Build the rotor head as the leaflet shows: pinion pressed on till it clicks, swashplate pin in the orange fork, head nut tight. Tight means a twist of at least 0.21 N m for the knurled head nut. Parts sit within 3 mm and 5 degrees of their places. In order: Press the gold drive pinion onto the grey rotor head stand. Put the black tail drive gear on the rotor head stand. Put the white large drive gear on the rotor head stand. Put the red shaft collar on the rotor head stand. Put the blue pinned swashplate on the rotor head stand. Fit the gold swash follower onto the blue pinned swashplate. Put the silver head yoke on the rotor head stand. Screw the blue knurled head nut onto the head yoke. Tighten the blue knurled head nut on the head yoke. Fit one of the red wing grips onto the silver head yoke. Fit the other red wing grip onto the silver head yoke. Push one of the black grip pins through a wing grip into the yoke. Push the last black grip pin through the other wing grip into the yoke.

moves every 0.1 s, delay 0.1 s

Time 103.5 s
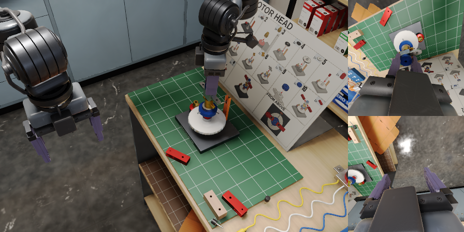C549 R449628339500600500412500452094e384583401 L523650402500600500525500597031e509580479

L500501500500553500500e502500500
L500501500500553500500e501500500
L500501500500553500500e502499500
L500501500500553500500e502499500
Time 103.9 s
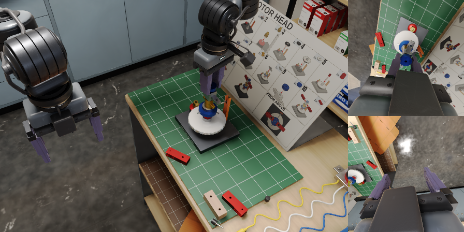C549 R449628339500600500412500452094e384583401 L523650402500600500582500557031e509580479

L500501500500553500500e502499500
L500501500500552500500e503500499
L500501500501549500500
L500501500501530500500
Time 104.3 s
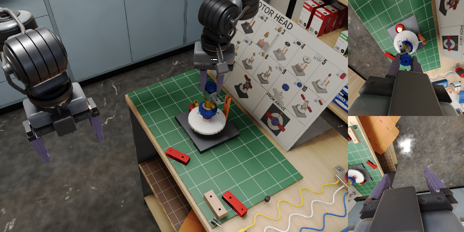C549 R449628339500600500412500452094e384583401 L522650402500600500596500472031e511580478

L501501500500510500500
hold
hold
L500500500500500500500
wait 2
